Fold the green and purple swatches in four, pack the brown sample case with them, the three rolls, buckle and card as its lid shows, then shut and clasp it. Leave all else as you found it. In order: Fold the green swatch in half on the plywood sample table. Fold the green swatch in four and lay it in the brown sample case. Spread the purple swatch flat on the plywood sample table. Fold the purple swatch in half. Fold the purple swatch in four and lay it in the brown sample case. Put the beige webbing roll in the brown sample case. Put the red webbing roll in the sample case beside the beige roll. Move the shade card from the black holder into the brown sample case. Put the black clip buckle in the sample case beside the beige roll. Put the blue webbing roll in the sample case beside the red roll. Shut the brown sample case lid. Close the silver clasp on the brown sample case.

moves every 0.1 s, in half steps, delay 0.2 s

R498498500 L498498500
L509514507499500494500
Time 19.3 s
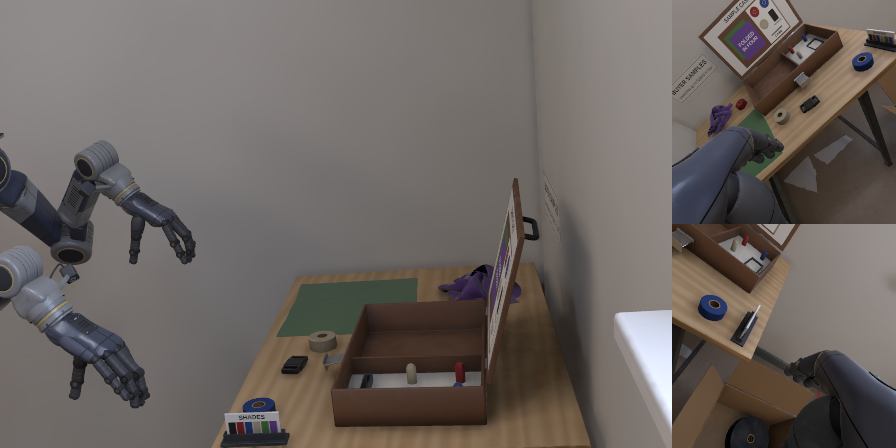C515 R399640565500600500597500474096t515488623i521606624m504606625r487607622l472604602e314636583 L399621683500600500403500526096t515512623i521394624m504394625r487393622l472396602e338620738

R498500500 L529540517495500484500
L540554522494500479500
L544558524494500477500
L533542517496500482500
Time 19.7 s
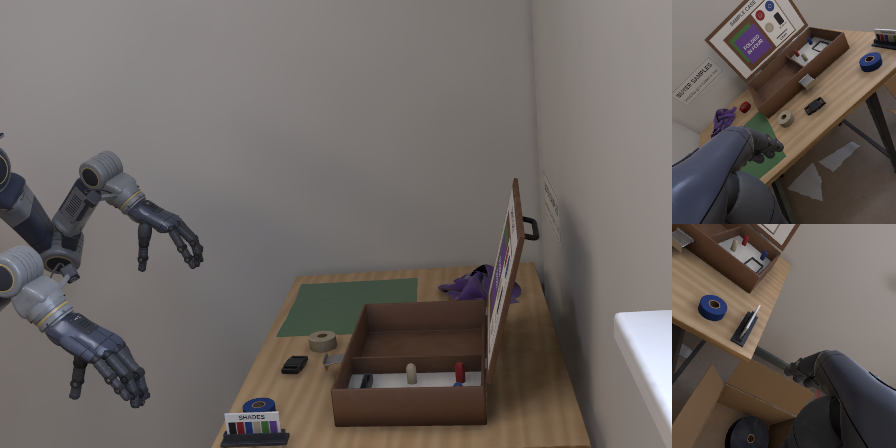C515 R399640565500600500597500474096t515488623i521606624m504606625r487607622l472604602e314636583 L404627686507600498404508526096t515512623i521394624m504394625r487393622l472396602e332624736

L513518507
hold
hold
hold
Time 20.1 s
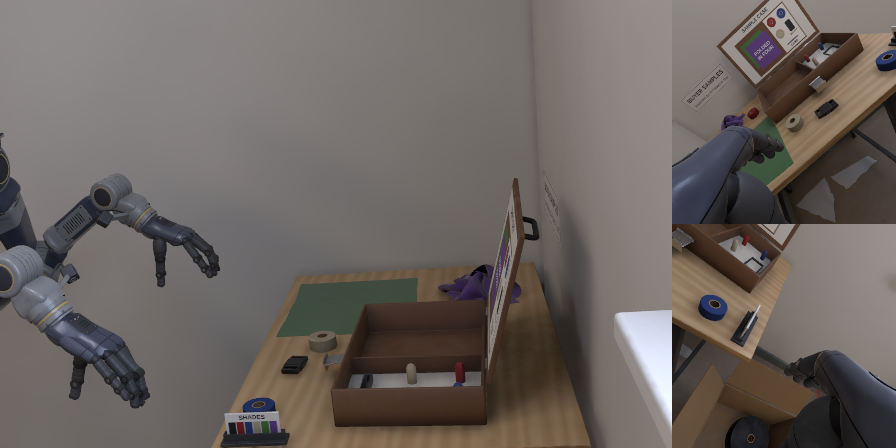C515 R399640565500600500597500474096t515488623i521606624m504606625r487607622l472604602e314636583 L410634688517598495405517526096t515512623i521394624m504394625r487393622l472396602e320632729

hold
hold
L496498500
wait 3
B502502500
B507506500
B514511499
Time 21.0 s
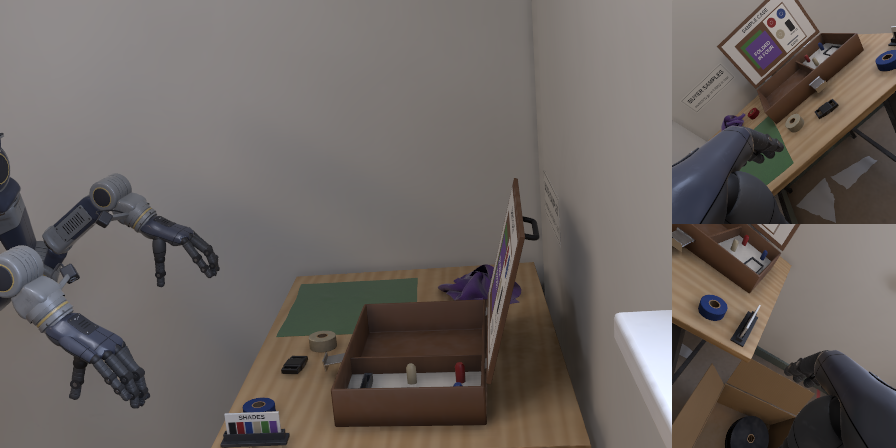C515 R399640565500600500597500474096t515488623i521606624m504606625r487607622l472604602e314636583 L410634688517598495405518526096t515512623i521394624m504394625r487393622l472396602e320632729

B521517499
B527522499
B533527498
B539532498
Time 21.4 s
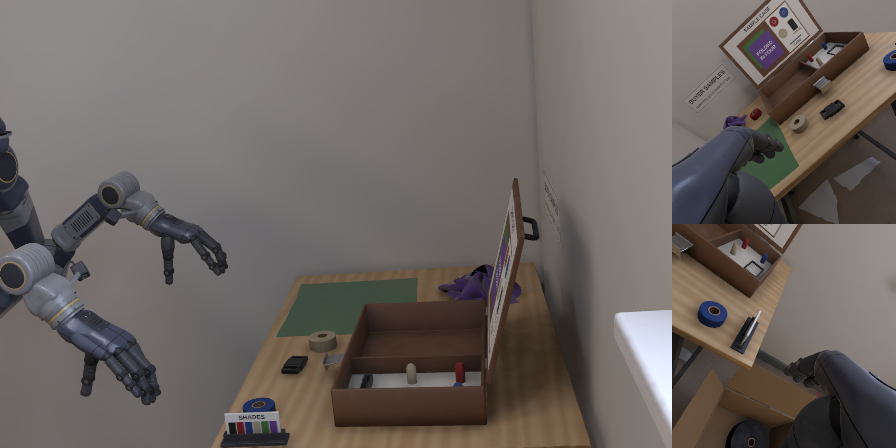C515 R404640568500600500596500474096t515488623i521606624m504606625r487607622l472604602e320636586 L416633691517598495405518526096t515512623i521394624m504394625r487393622l472396602e327632731

B543535498
B547538498
B550541497
B552543497
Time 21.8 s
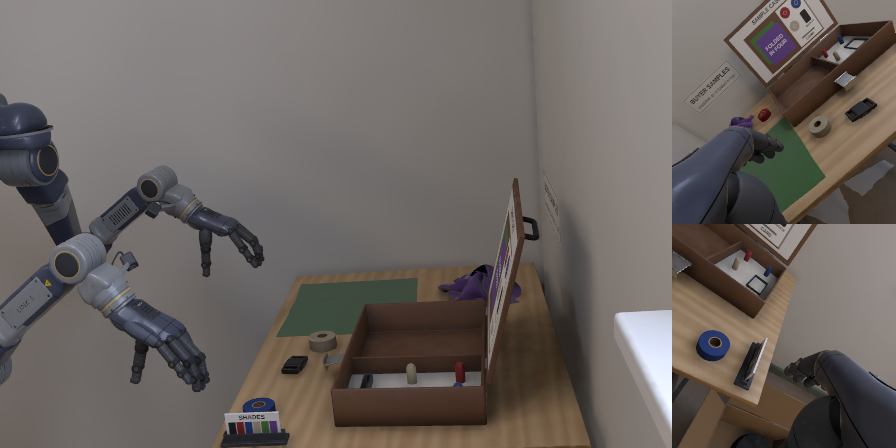C515 R424640576500600500596500473096t515488623i521606624m504606625r487607622l472604602e339636594 L436634699517598495405518526096t515512623i521394624m504394625r487393622l472396602e346632740

B553543497
B554544497
B553544497
B552542498
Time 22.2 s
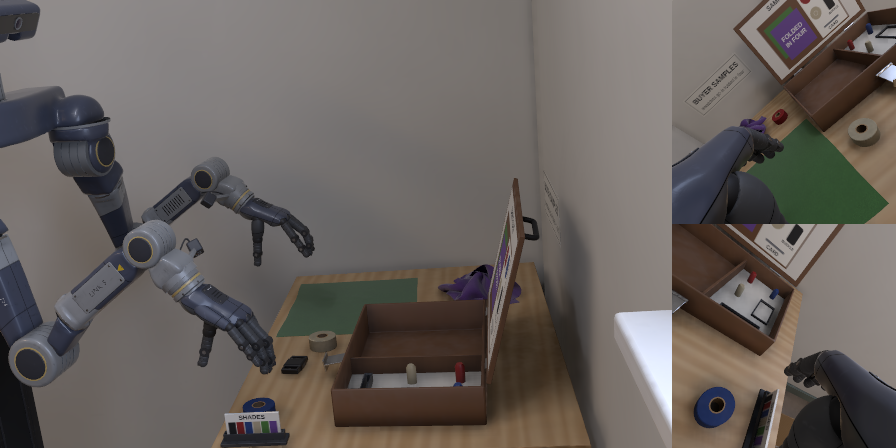C515 R450640587500600500596500472096t515488623i521606624m504606625r487607622l472604602e365636606 L463634710517598495405517527096t515512623i521394624m504394625r487393622l472396602e374632751

B549540498
B546538498
B542535498
B537530498
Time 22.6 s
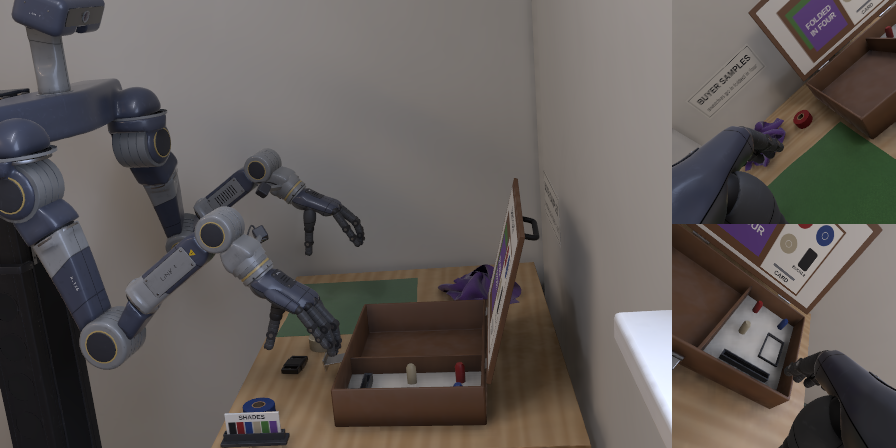C515 R476640598499600500596500472096t515488623i521606624m504606625r487607622l472604602e391636617 L490634720517598495406517528096t515512623i521394624m504394625r487393622l472396602e401632762

B532526498
B526521498
B519516499
B512510500
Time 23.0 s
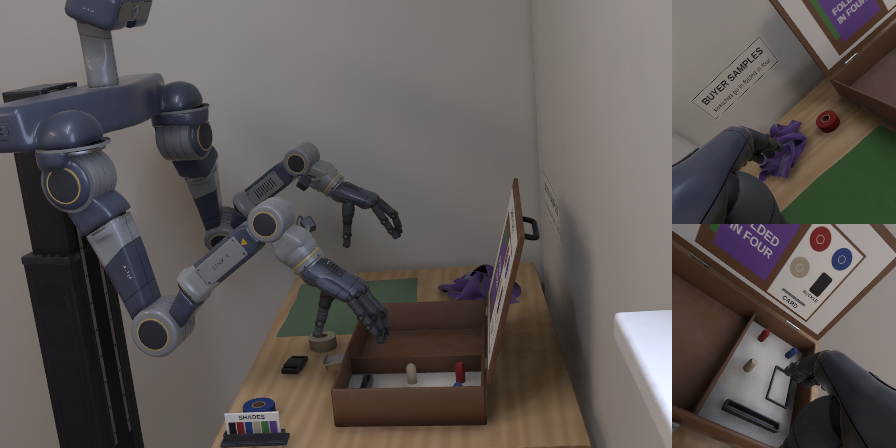C515 R496640605499600500596501471096t515488623i521606624m504606625r487607622l472604602e411636625 L510634728516598495406517528096t515512623i521394624m504394625r487393622l472396602e421632771

B506505500
hold
hold
hold
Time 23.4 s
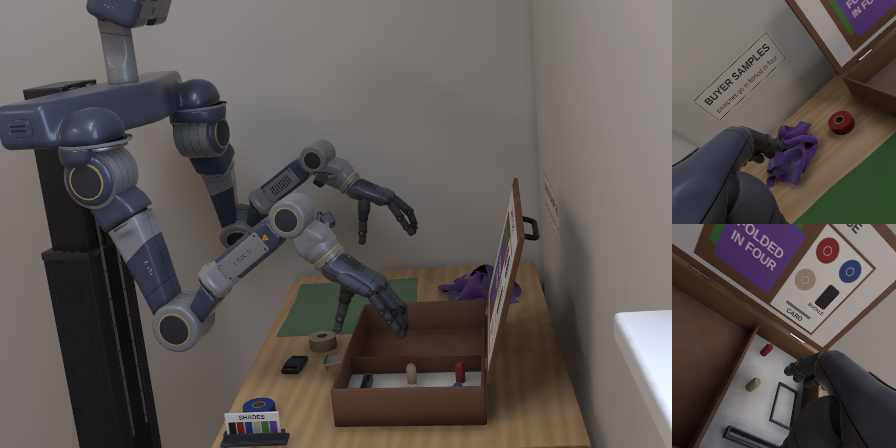C515 R503640608499600500596501471096t515488623i521606624m504606625r487607622l472604602e418636628 L518634731517598495406517529096t515512623i521394624m504394625r487393622l472396602e429632773

hold
hold
hold
hold
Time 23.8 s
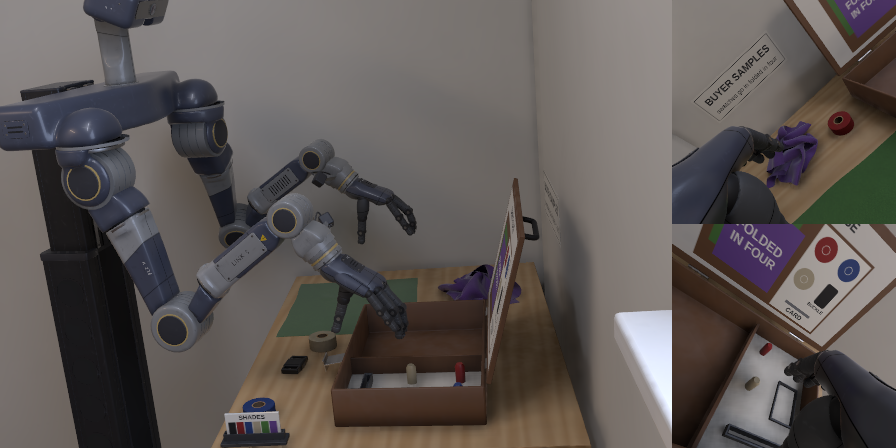C515 R502640608500600500596500471096t515488623i521606624m504606625r487607622l472604602e418636628 L517634730517598495406517529096t515512623i521394624m504394625r487393622l472396602e429632774

hold
R486502547500494500500t500506501i500494501m500493500r500493500l500495503 L482504519502500502500t500494501i500506501m500507500r500507500l500505503
R474504594500488500500t500512501i500488501m500488500r500488500l500491505 L471510536504502504500t500489501i500512501m500512500r500512500l500509505
R468502614500486500500t500512501i500487501m500488500r500488500l501491504 L464512545504502504500t500488501i500513501m500512500r500512500l500509504
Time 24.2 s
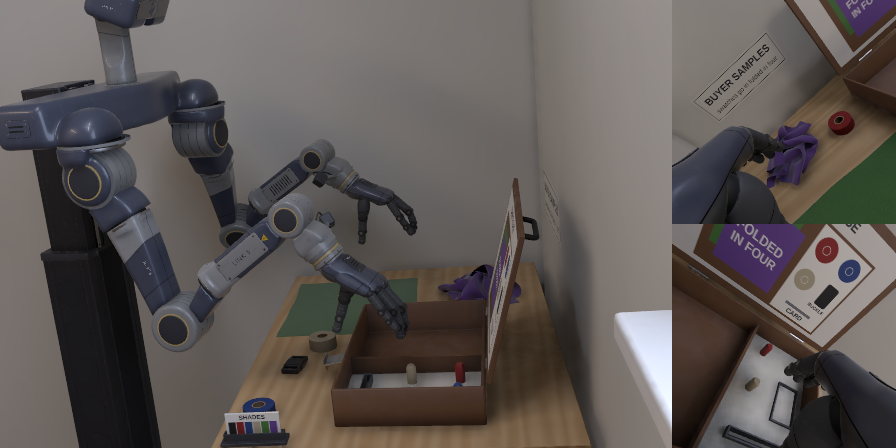C515 R502640608500600500596500471096t515488623i521606624m504606625r487607622l472604602e418636628 L517634731517598495406517529096t515512623i521394624m504394625r487393622l472396602e429632774

R468502612500486500500t500512500i500488500m500488500r500488500l501490504 L462512545506502504500t500487500i500512500m500512500r500512500l501510504
R471504610500488500500t500512500i500489500m500488500r500488500l500492503 L464512543505502506500t500488500i500511500m500512500r500512500l501508503e468512477
R471506610502488500500t500512500i500489500m500488500r500488500l500487502 L466512541505504506500t500488500i500511500m500512500r500512500l500513502e476522454
R471506608502486500500t500512500i500489500m500488500r500488500l500486501 L466512541505504506500t500487500i500511500m500512500r500512500l500514501e481526440
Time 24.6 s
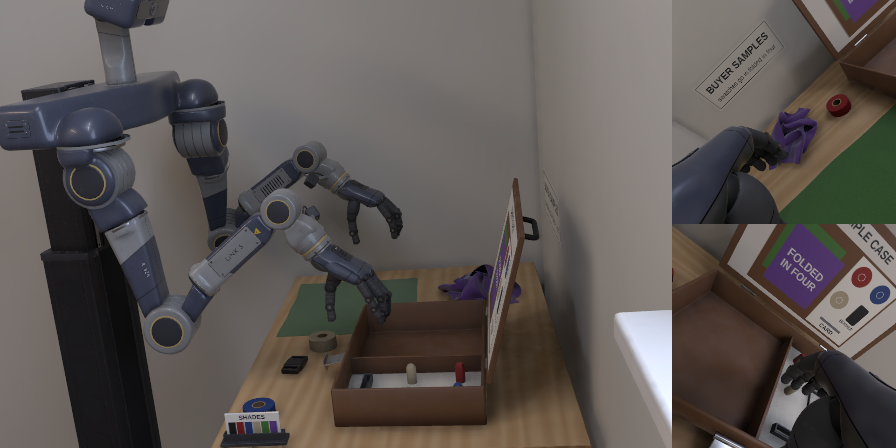C515 R496641633500600500598500481072t515503624i521589626m504591625r488591622l473592608e410639634 L509637741513599498406513530071t515496624i521411626m504410625r488409622l472408608e418635770

R471504608500486500500t500511500i500488500m500488500r500488500l500489500 L464512541505502506500t500489500i500512500m500512500r500512500l500511500e487522437
R469502610500486500500t500510500i500493500m500489500r500493500l500492499 L464510543505502506500t500490500i500507500m500510500r500510500l500508499e493518439
R468504612502486500500t500503500i500494500m500495500r500495500l500497500 L464512543505502506500t500498500i500506500m500505500r500505500l500503500e499514444
R469504610502486500500t500502500m500497500r500497500l500497500 L464512543505502506500t500498500m500503500r500503500l500503500e502512454
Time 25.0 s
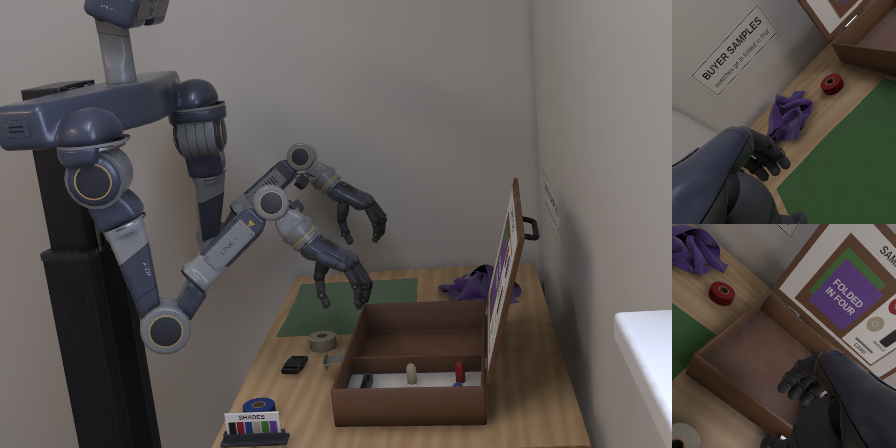C515 R491642654500600500599500490046t515516624i521576626m504577625r488577622l472578610e408640636 L503639749509600501406508533045t515483624i521424626m504423625r488423622l472422610e415639759

R471504608500486500500 L464512543505502506500m500501500e503508466
R471504610500486500500t501510498i500494499m500496499 L464512541506502504500t501490498i500506499m500504499e502504474
R471502602502488500500t500503500i500498500m500499500 L467512539504502504500t500498500i500502500m500501500e504504478
R481502563502492500500i500501500 L478506524i500499500e505502490
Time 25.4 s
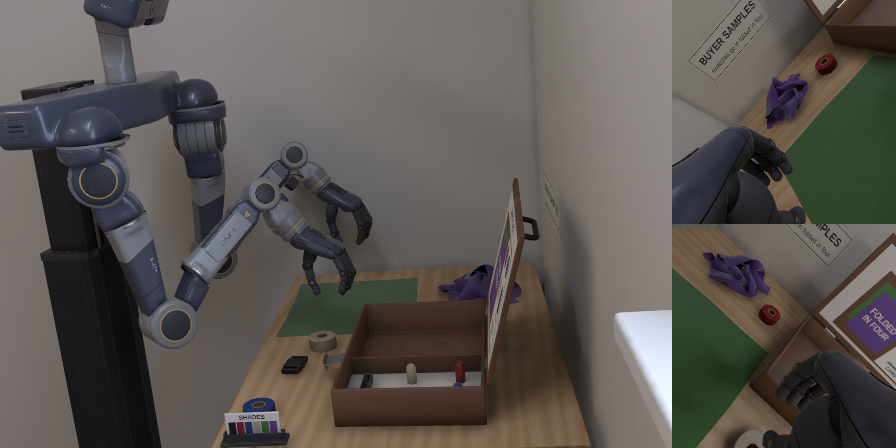C515 R484643678500600500600500500035t515521624i521571626m504571625r488572622l472573609e409639639 L495642759505600504406503534035t515479624i521429626m504429625r488429622l472427609e416641748

Rm500502500 L492500505502500502500t499503501e502500500
Rm500501500 Lm500499500e502500502
R498498496
hold
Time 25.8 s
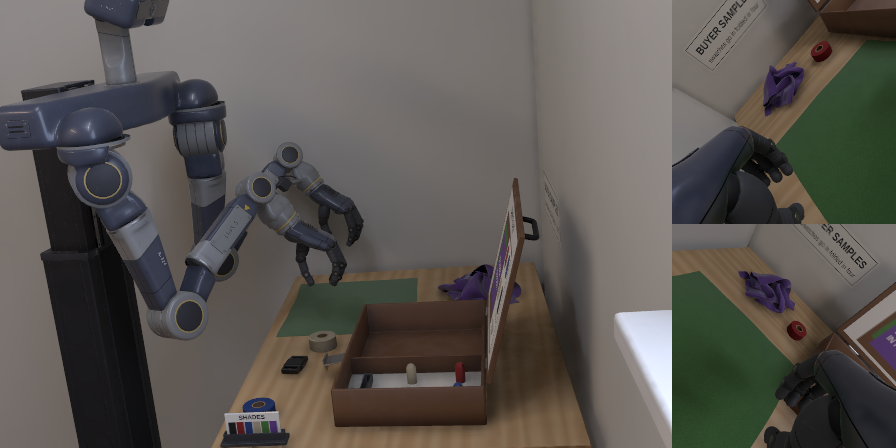C515 R480644693500600500600500506031t515524624i521570625m504570625r488571622l472573609e412638643 L491644764503600506406501535032t515477624i521430625m504430625r488429622l472427609e416642745

hold
hold
hold
R496498498
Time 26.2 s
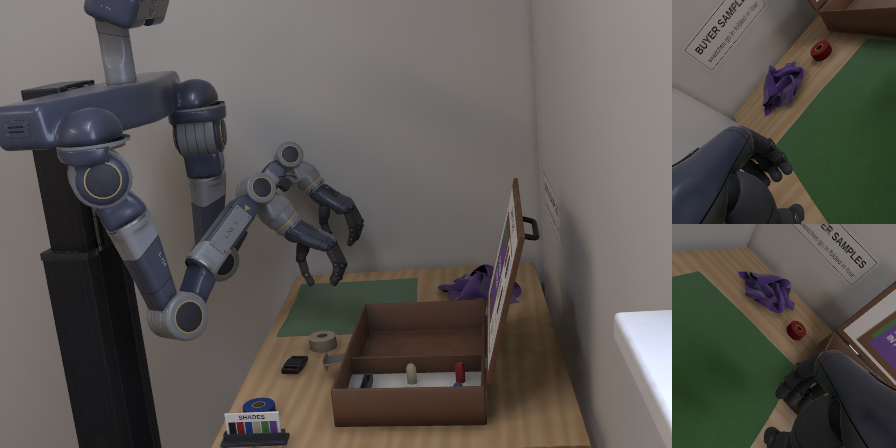C515 R480644693500600500600500506032t515524624i521570626m504570625r488571622l472573609e412638643 L491644764503600506406500535033t515477625i521430625m504430625r488429622l472427609e416642745

hold
hold
hold
R510524497500520500500 L508524499498492500500
R521550492500542500500 L520548498496484502500
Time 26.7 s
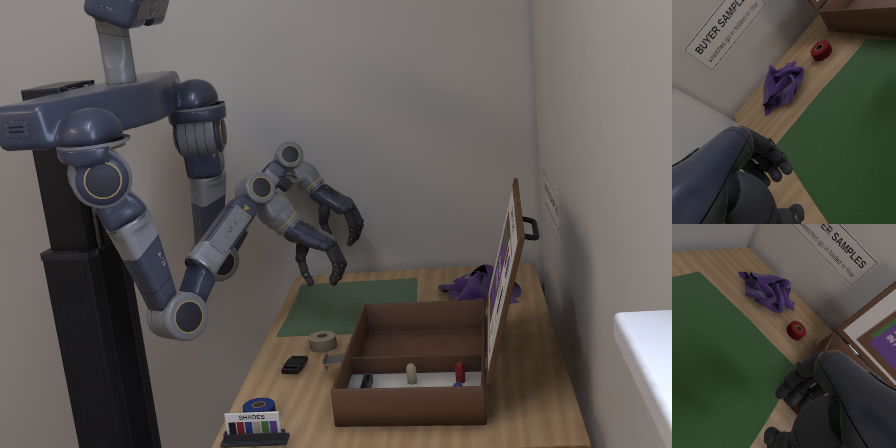C515 R480644693500600500600500506032t515524624i521570626m504570625r488571622l472573609e412638643 L491644764503600506406500535033t515477625i521430625m504430625r488429622l472427609e416642745

R527560490500550500500 L524558496494482501500
R527558490500550500500 L524558498494480501500
R525558490500550498500 L522558498494480501500
R521558492500546498500 L518558498496482500500
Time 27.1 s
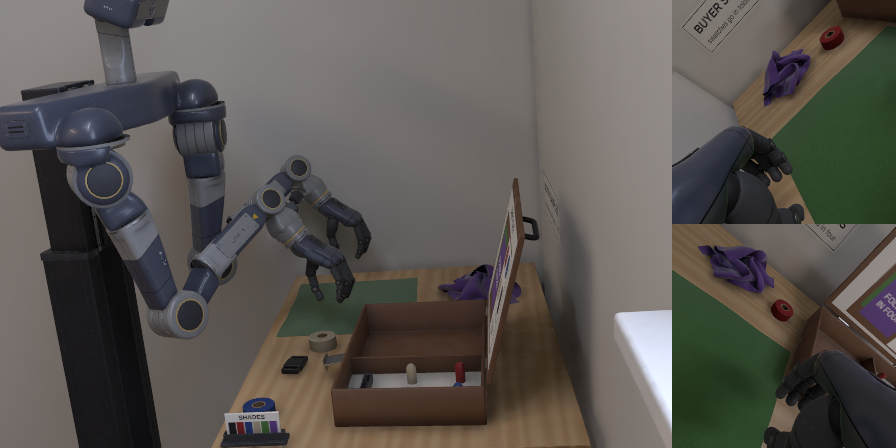C515 R485654691499600500597501477032t515524624i521570625m504570625r488571622l472573609e412638644 L496654764501600503403500524033t515477625i521430625m504430625r488429622l472427609e416642738

R512556495500528500500 L510556499498488500500e490496471
R504552496 L502552498
R498542498 L500544498
R498526498 L498528500
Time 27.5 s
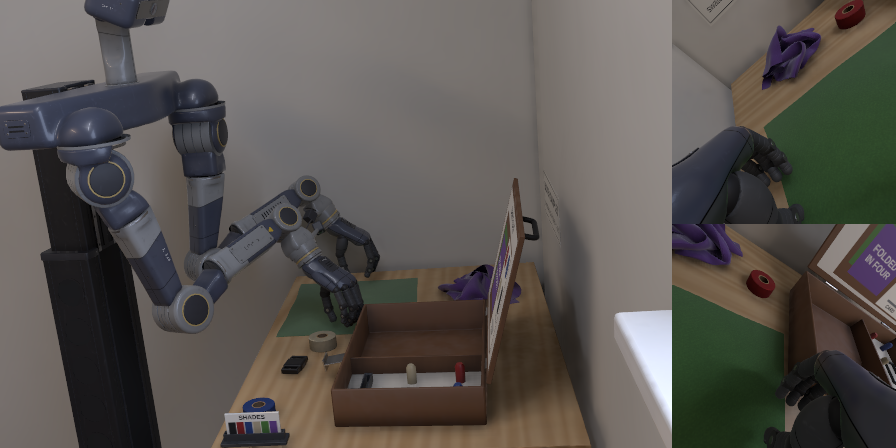C515 R489667690500600500588500452032t515524624i521570625m504570625r488571622l472573609e415637647 L499666764500600500401500514033t515477625i521430625m504430625r488429622l472427609e415642731

R496520500 L498520500
R498520500498500502500
L500520500
Rt500499500
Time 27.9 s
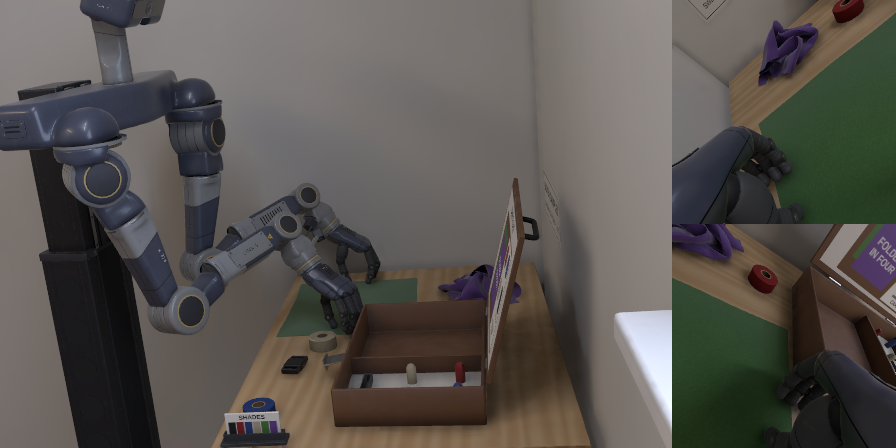C515 R489669690501600501588499452032t515524624i521571625m504570625r488571622l472573609e414637646 L499669764501600500401501513032t515476624i521429625m504430625r488429622l472427609e414641729

Lt501500500
R498514500 L500514500i500501500
R498508500t501500501m500501501 L500508500
R498506500 L498506500
L498506500
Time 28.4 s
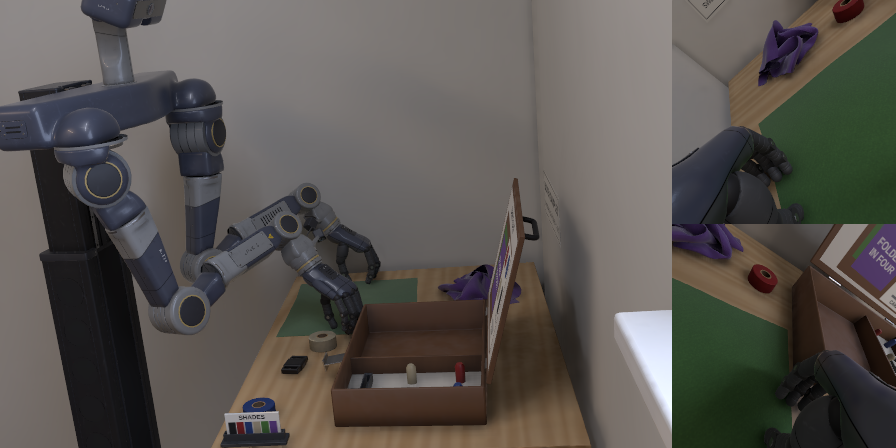C515 R489669690501600500587500452032t515523624i521570625m504570625r488571622l472573609e414637646 L499669764501600500401501513032t515477624i521430625m504430625r488429622l472427609e414642729

hold
Lt501500501
Rt501505500i500496500m500496500r500496500l500496500 Lt500497500i500503500m500504500r500504500l500504500
Rt500506500i500495500m500495500r500495500l500495500 Lt500495500i500504500r500505500
Ri500495500m500495500r500495500l500495500 Lt500495500i500504500m500505500r500505500l500505500
Rt501507500i500495500m500495500r500495500l500495500 Lt500495500i500504500m500505500r500505500l500505500
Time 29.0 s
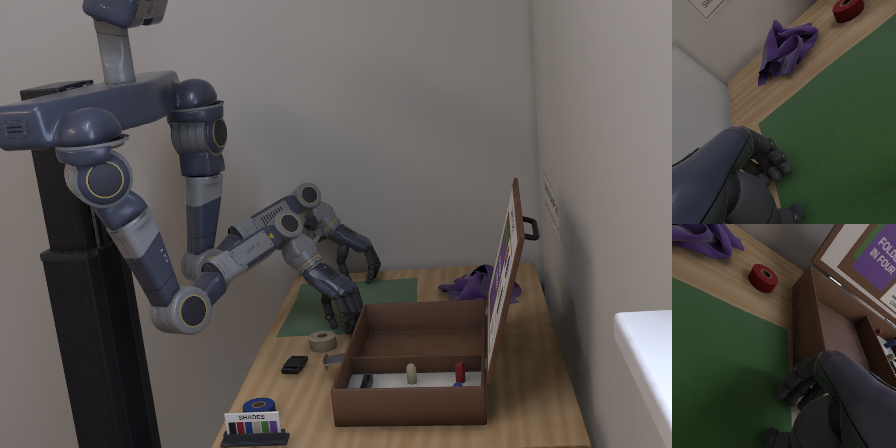C515 R489669690500600500588500452031t515524625i521570625m504570625r488570622l472572609e414637647 L499669764500600500401500513031t515476624i521430625m504430625r488430622l472428609e414642729

Rt501507500i500495500m500495500r500495500l500495500 Lt500495500i500504500m500505500r500505500l500505500
Rt501502499i500494500m500495500r500495500l500494500 Lt500494500i500504500m500505500r500505500l500506500
Ri500494500m500495500r500495500l500494500 Lt500494500i500504500m500505500r500505500l500506500
Ri500494500m500495500r500495500l500494500 Lt500493499i500505500m500505500r500505500l500506500
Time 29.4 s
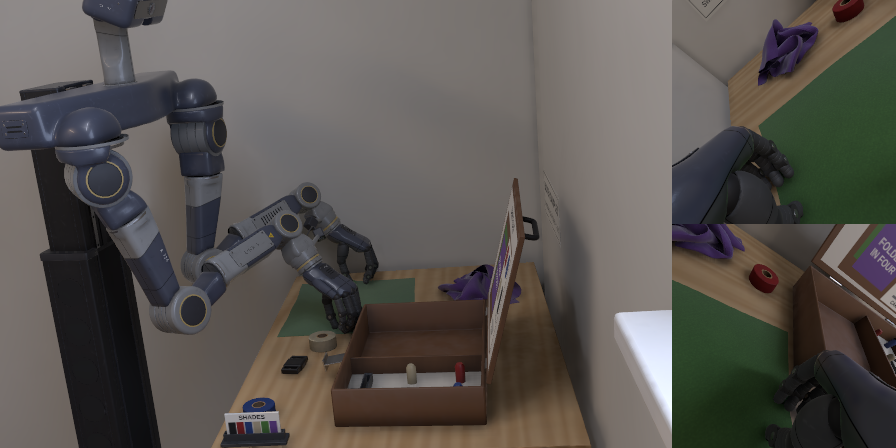C515 R489669690500600500588500452020t515528625i521563626m504563626r488564622l472565609e414637647 L499669764500600500401500513023t515474625i521435625m504437625r488437622l472435609e414642729

Ri500494500m500495500r500495500l501494500 Lt500492499i500505500m500505500r500505500l500506500
Ri500494500m500495500r500494500l501494500 Lt500492499i500505500m500505500r500505500l500506500
R494508499i500494500m500495500r500494500l500494500 Li500505500m500505500r500505500l501506500
Ri500493499m500494500r500494500l500494500 Lt500496500i500505500m500505500r500506500l501506500
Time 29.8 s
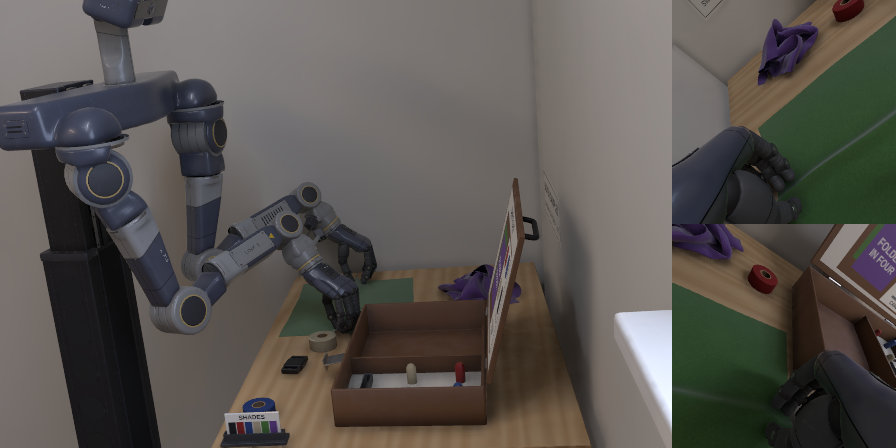C515 R490669690501600500587499452013t515528624i521556626m504557626r488557622l472558609e414637647 L499669764500600500401500513012t515468624i521440625m504443625r488443622l472442610e414642729

Ri500493498m500494499r500494500l500495500 Lt500496500i500505500m500505500r500506500l501505500
Rm500495500r500495500 Lt500496500i500505500m500505500r500505500
Rt500508499i500496499m500500499 Lt500495500i500505500m500505500
Rt501515496i499493497m500499498 Li500506499m500501500
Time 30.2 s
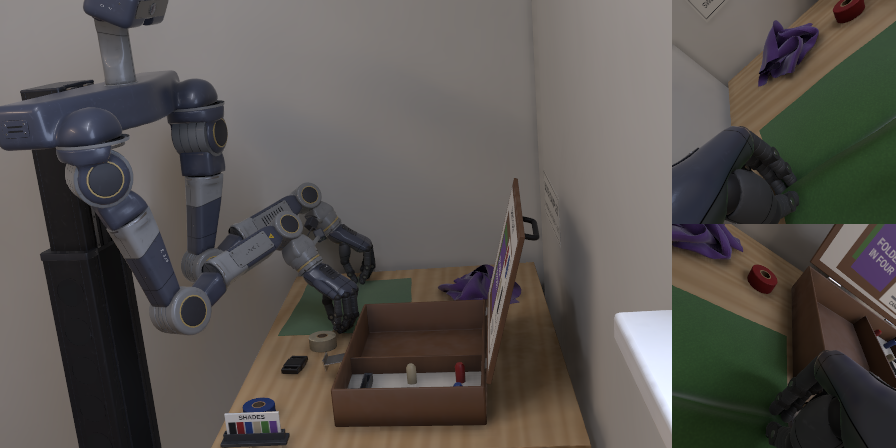C515 R490669690501600500587499452005t516529624i521549625m504549625r487550622l472550610e414637646 L500669764501600500401501513000t515463624i521446625m504449625r487450622l473449610e414642729

Rt502521494i499490496m500498498 Lt501494498i500504499m500502499
Rt502520494i499490496m500496499 Lt501485495i499509497m500506498
Lt502478492i498512496m501508497
Rt502519494m500497500 Lt503475490i498513494m501508496
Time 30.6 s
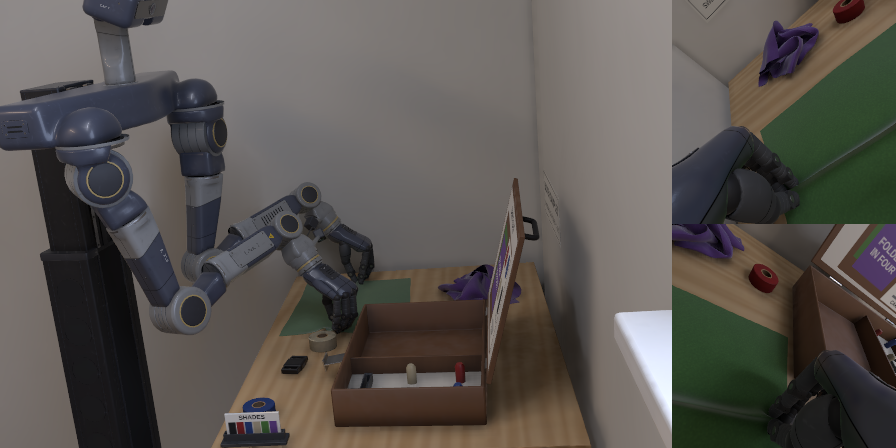C515 R489669690500600500588500452000t515533624i521546624m504547623r487547622l472549610e414637646 L500669764501600500401501513000t515463626i521448626m504450626r487453622l473451610e414642729

Rt502518494 Li499513495m501508496
Rm501497499
R498498496500498500500t503517494 L498502500
R498470496500490500500i494491496 L498472500
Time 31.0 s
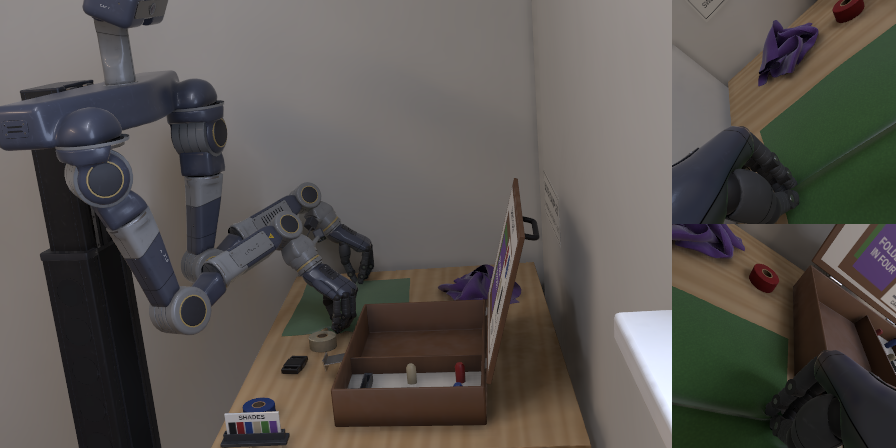C515 R489669690500600500588500452000t514537623i525546624m504544624r487547622l472549610e414637646 L499669764500600500401500513000t515462625i520449626m504451626r487453622l473451610e414642729

R498436498498480500500 L498436500
R498414500498476500500 L496414500
R496410500500476500500i498487495 L496410500
R496410498500476500500 L498410498
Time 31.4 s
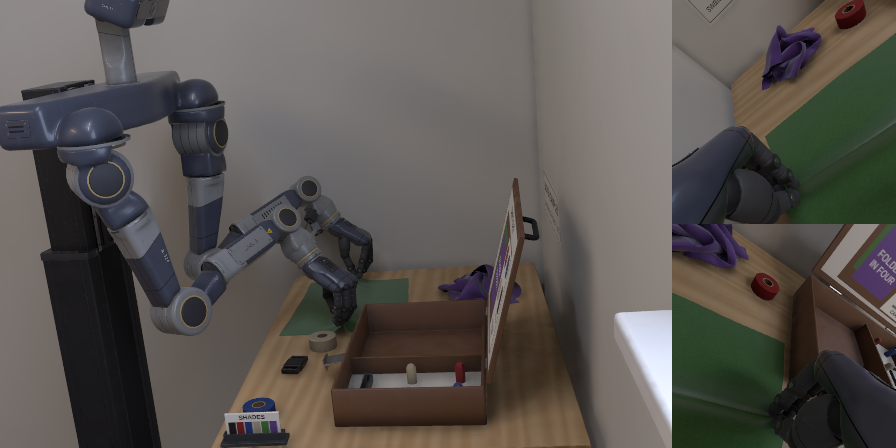C515 R490663690500600500591500458000t512539623i521548625m505546625r487547622l472549610e414637646 L500663764500600500401500514000t517462625i522450626m504453625r487453622l473451610e415642732

R498412498500476500500 L498410500
R498414500500476500500t504515494 L498410500e537488587
R498418500500476500500i503492496m500499498r500504500l500504500 L498418498
R498448498 L496450500
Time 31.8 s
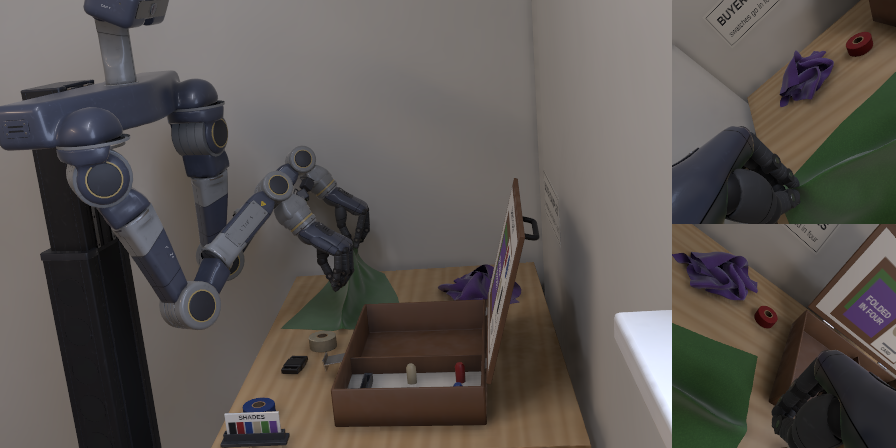C515 R489644690500600500597500476000t513539623i517548624m505546625r487547622l472549610e419635647 L499643764500600500401500513000t517462625i522450626m504453625r488453622l473451610e421642746

R498482498500496500500
Rt502506498i499496498m499500499
Rt501496501i499500500m499502501
Ri499500500
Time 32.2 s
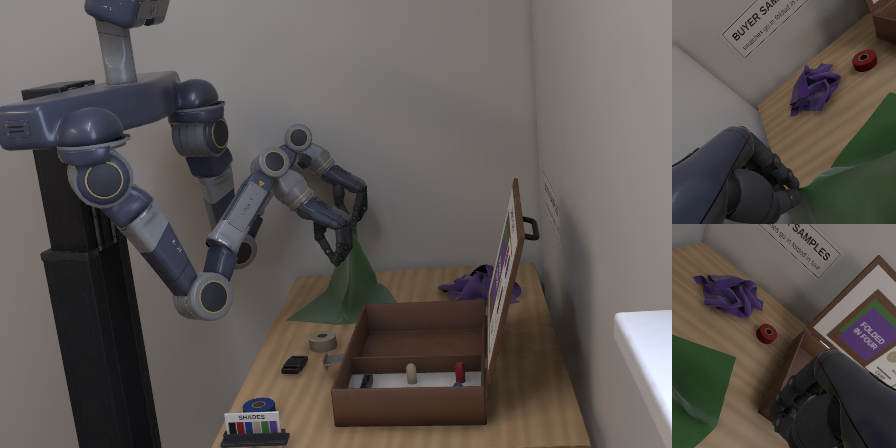C515 R489632690500600500599500486000t514542622i522548624m505548624r488551622l472552610e424632649 L499632764500600500401500513000t517462625i522450626m504453625r488453622l473451610e426639758

L498498500
hold
Rt501505499i500497499m500499499
Rt502513496i500493497m501497498
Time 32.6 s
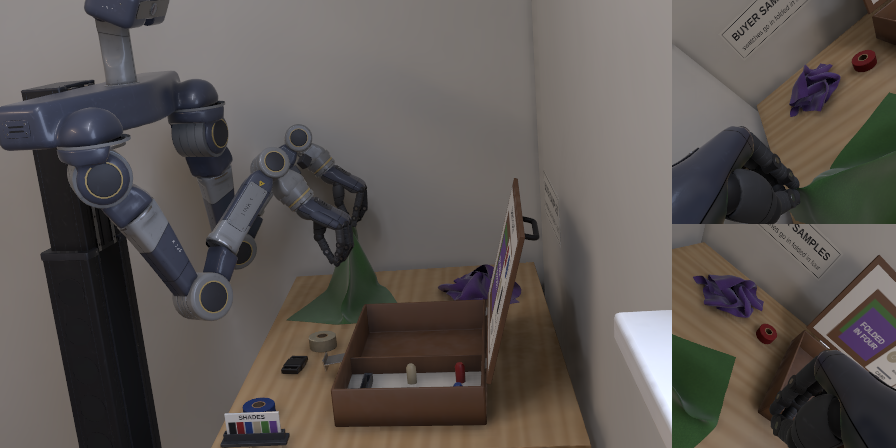C515 R489632690500600500599500486000t514538623i521549625m504549625r487551622l472553610e424632649 L499632764500600500401500514000t517462625i522450626m504453625r488453622l473451610e426639758

Rt503516494i499491496m501496498
Rt502508497i499494498m500498499
Rt501498500i500499500m499500500
Rt501496501i500499500m500501500
